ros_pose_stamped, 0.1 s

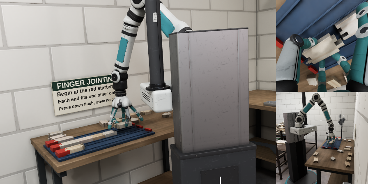R 377 285 62, 1 0 -100, 91 41 1, 47, tips 0 -31 147, 99 -33 139, 19 26 147, -19 26 147, -100 -32 140. Base. Camera -995 413 439, 98 -16 -15, -17 -98 -7
pose: {position: {x: 0.3771, y: 0.2850, z: 0.0623}, orientation: {x: 0.543, y: 0.840, z: 0.002, w: 0.003}}
gripper: {position: 0.0475}
thumb: {thumb_x: 0.0000, thumb_y: -0.0310, thumb_z: 0.1471}
index: {index_x: 0.0992, index_y: -0.0326, index_z: 0.1391}
middle: {middle_x: 0.0189, middle_y: 0.0263, middle_z: 0.1471}
ring: {ring_x: -0.0185, ring_y: 0.0259, ring_z: 0.1469}
little: {little_x: -0.0997, little_y: -0.0325, little_z: 0.1396}
base: {forward: 0.0000, left: 0.0000, turn_left: 0.000}

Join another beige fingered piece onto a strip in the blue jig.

pose: {position: {x: 0.3732, y: 0.2959, z: 0.0596}, orientation: {x: 0.542, y: 0.840, z: -0.003, w: 0.003}}
gripper: {position: 0.0326}
thumb: {thumb_x: 0.0000, thumb_y: -0.0252, thumb_z: 0.1445}
index: {index_x: 0.0993, index_y: -0.0327, index_z: 0.1391}
middle: {middle_x: 0.0192, middle_y: 0.0224, middle_z: 0.1463}
ring: {ring_x: -0.0184, ring_y: 0.0209, ring_z: 0.1457}
little: {little_x: -0.0996, little_y: -0.0325, little_z: 0.1397}
base: {forward: -0.0002, left: 0.0001, turn_left: 0.000}
